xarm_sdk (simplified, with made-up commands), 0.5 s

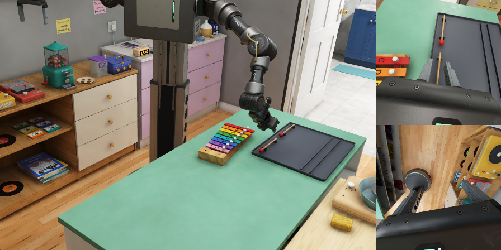R 351 -528 1286, 0 0 -100, 0 -100 0, 110. L 274 603 880, -67 29 -68, 45 89 -6, 30. Base. Camera 1978 585 1688, -88 -19 -44, -24 97 5
right.set_servo_cartesian([350.8, -528.0, 1285.8, -180.0, 0.0, 0.0])
right.set_gripper_position(850)
left.set_servo_cartesian([273.7, 603.5, 880.2, -175.0, -46.7, 149.8])
left.set_gripper_position(230)
base.move(0.0, 0.0, 0.0)

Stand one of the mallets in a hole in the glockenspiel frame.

right.set_servo_cartesian([350.1, -527.6, 1286.1, -180.0, 0.0, 0.0])
left.set_servo_cartesian([255.6, 621.1, 841.6, -180.3, -49.9, 156.7])
